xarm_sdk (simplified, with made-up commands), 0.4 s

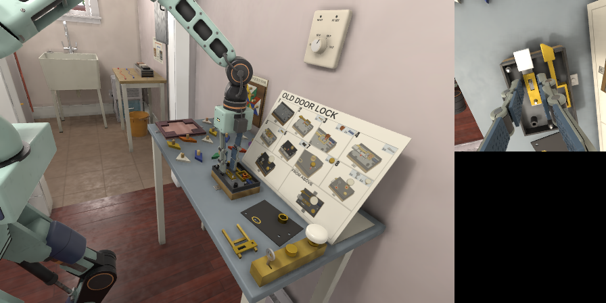R 557 85 59, 0 1 -100, 99 16 0, 24. Base. Camera 308 -491 429, 34 82 -46, 94 -34 9
arm.set_servo_cartesian([556.8, 85.3, 59.4, -180.0, -0.3, 99.0])
arm.set_gripper_position(148)
base.move(0.0, 0.0, 0.0)

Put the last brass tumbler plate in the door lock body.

arm.set_servo_cartesian([548.5, 44.9, 81.4, -180.1, 0.0, 112.2])
